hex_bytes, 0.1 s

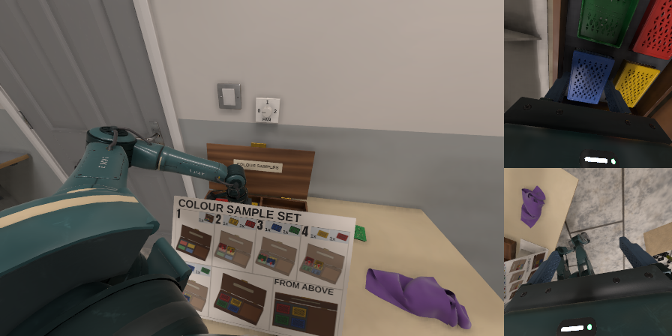R 502 135 -115, 0 100 0, 50 0 -87, 110. L -44 504 410, 3 100 2, 17 -3 99, 64. Base. Head 40 33. Camera 550, 0 55 84, 100 0 0

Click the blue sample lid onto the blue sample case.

8008008008008008000007FE80980580E8108047CB800800800800800
